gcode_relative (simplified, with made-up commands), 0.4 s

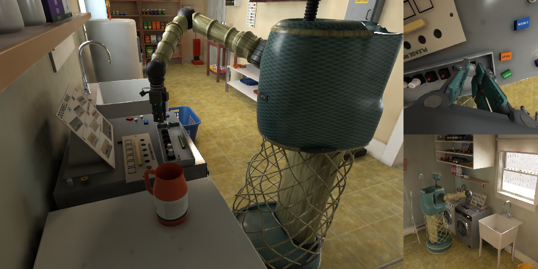R 599 -259 95, 0 -1 -100, -54 -84 1, 16. Base. Camera 717 813 573, -26 -84 -47, -96 29 1

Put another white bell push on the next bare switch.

G91 G1 X-9.1 Y98.2 Z-2.9 A0.1 B-0.3 C22.6 S0.0
